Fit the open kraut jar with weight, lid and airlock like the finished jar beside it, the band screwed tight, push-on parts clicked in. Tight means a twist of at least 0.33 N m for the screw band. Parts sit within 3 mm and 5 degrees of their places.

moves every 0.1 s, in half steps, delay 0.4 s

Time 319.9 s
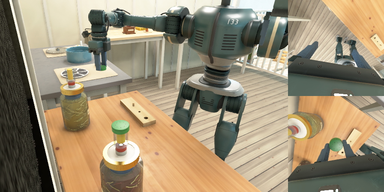C527 R449578476501600500533500594042e461534549 L603535406499600499414500552110e675488427

R427492433
R435514439
R448524450
R469520472
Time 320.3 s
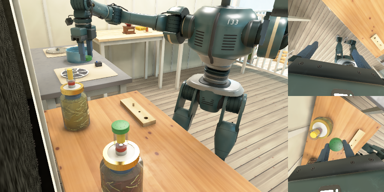C527 R435566464501600501533499594042e459529532 L603535406499600499414500552110e675488427

hold
hold
hold
R500510498
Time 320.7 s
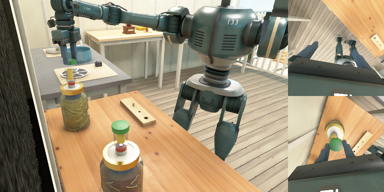C527 R425569454500600501533499594042e460528518 L603535406499600499414500552110e675488427

R497520497
R498526498
R500526498
R500528500
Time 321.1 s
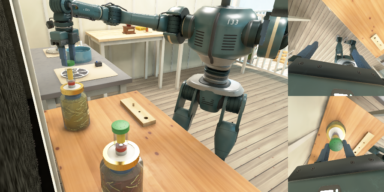C527 R424570454500600500533500594042e460529518 L603535406499600499414500552110e675488427

R500528500
R500530500
R500540500
R498540500
